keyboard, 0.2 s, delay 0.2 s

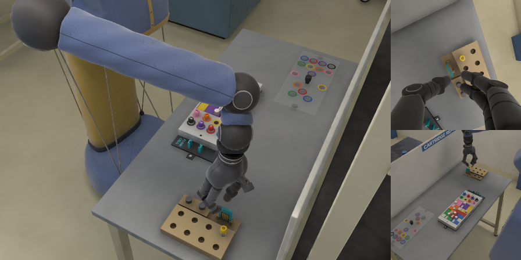R 78 942 609, -6 100 -2, -83 -6 -55, 20, tips 0 -22 177, 15 20 178, -15 21 178. Base. Camera 1916, 1 74 68, 100 -1 0

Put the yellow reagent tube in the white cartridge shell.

> d2 f12 s10 x1
